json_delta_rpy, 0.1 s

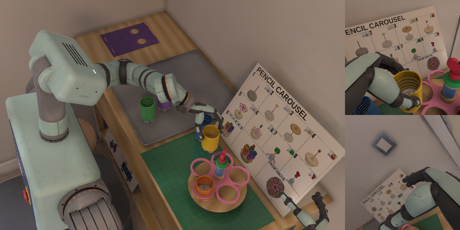R 495 -403 367, 24 97 -7, 90 -25 -37, 81, tips 13 -10 103, 18 89 104, 3 90 105. L 489 -50 201, 0 -57 -82, -100 1 -1, 50, tips 13 -7 105, 18 -69 105, 4 -70 106. Base. Camera 49 -641 1116, 30 58 -75, 89 -45 1

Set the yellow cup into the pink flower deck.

{"right": {"position": {"x": -0.1, "y": -0.3, "z": -0.1}}, "left": {"position": {"x": -13.1, "y": -10.6, "z": -2.7}, "rotation": {"roll": -0.1, "pitch": 0.0, "yaw": -1.4}, "grip": 0.59, "middle": {"middle_x": -1.0, "middle_y": -0.3, "middle_z": 0.1}}}
